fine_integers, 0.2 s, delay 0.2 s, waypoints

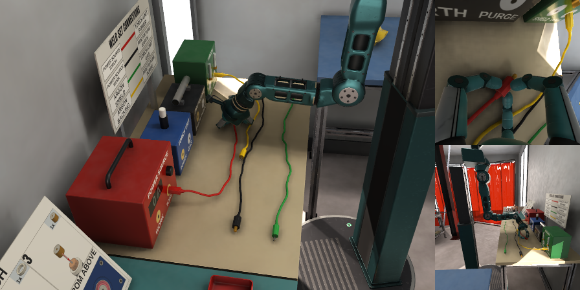R 406 -208 11, 1 -67 -74, -86 -39 34, 19, tips 0 -20 136, 13 7 135, -17 10 136. Base. Camera 543 1099 943, -5 -78 -62, -99 10 -5
40558,-20816,1076,21511,-12061,4815,1894,0,-1957,13614,1266,731,13462,-1657,957,13629,0,0,0

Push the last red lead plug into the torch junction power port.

40566,-20810,1227,21508,-12080,4819,258,0,-1117,13144,570,304,13127,-600,303,12843,12,0,-7
